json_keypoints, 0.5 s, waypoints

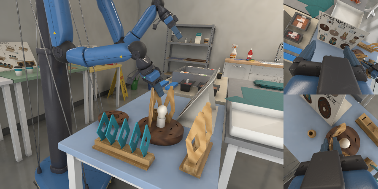R 522 -137 177, 43 35 -83, 63 -77 0, 18. L 582 200 435, 65 -2 -76, -3 -100 0, 94. Camera 580 -894 409, -17 94 -31, 98 20 7
{"right": {"points": [470.4, -178.8, 276.9, 510.4, -122.0, 177.3, 534.3, -151.2, 177.4]}, "left": {"points": [503.2, 202.3, 526.2, 579.8, 142.8, 435.5, 583.3, 256.7, 435.2]}}

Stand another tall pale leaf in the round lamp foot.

{"right": {"points": [457.2, -190.1, 304.4, 497.3, -133.4, 204.7, 521.1, -162.6, 204.8]}, "left": {"points": [503.3, 202.4, 526.3, 579.9, 142.8, 435.6, 583.4, 256.8, 435.4]}}
